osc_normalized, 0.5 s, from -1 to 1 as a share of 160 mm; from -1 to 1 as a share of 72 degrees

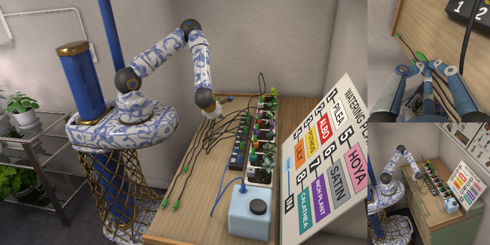R 388 150 63, 1 72 -69, -1 -69 -72, 3, tips 0 -10 147, 8 3 149, -9 3 149. Base. Camera 622 -910 661, -31 81 -50, 95 29 -11

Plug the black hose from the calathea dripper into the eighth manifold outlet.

[0.003, -0.029, 0.207, -0.141, 0.000, -0.001, 0.81, 0.000, 0.100, -0.052, -0.120, -0.068, -0.092, 0.121, -0.068, -0.091, 0.000, 0.000, 0.000]
